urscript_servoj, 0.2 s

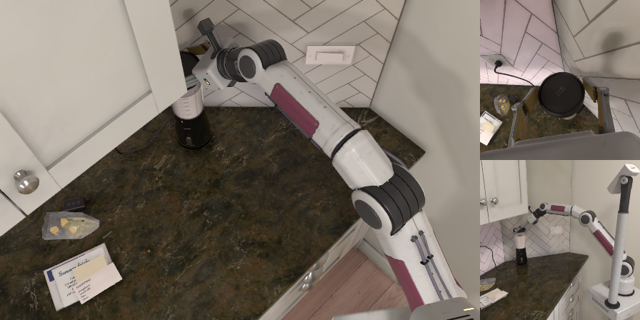R joints -32 37 51 21 43 152, 672 490 314, 50 61 -61, 78 -63 1, 101. Camera -85 414 1291, 46 -3 -89, -12 -99 -3
servoj([-0.5608, 0.6526, 0.8906, 0.3736, 0.7467, 2.6456])
rq_move(76)

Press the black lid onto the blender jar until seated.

servoj([-0.5585, 0.6585, 0.8938, 0.3823, 0.7509, 2.6428])
rq_move(94)
